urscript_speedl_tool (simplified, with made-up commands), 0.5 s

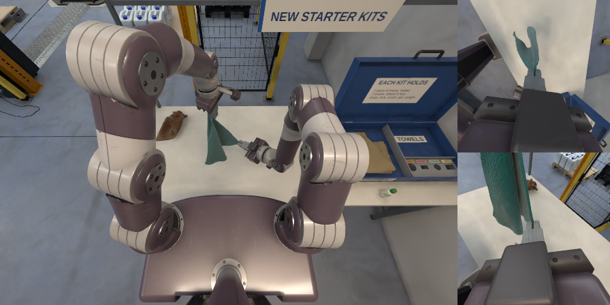R 59 717 422, -62 48 62, 55 -30 78, 2. L -58 534 445, 4 99 11, 45 -11 88, 3. Base. Head 0 62. Camera 1829, 0 88 47, 100 0 0

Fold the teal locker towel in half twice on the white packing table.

right: speedl(in_tool([0.009, 0.015, -0.024, -0.01, -0.19, -0.18]), a=5)
right: rq_move(255)
left: speedl(in_tool([0.008, -0.008, 0.000, -0.01, 0.01, 0.64]), a=5)
left: rq_move(255)
set_base([0.000, 0.000, 0.000])
set_head([0.00, 0.00])
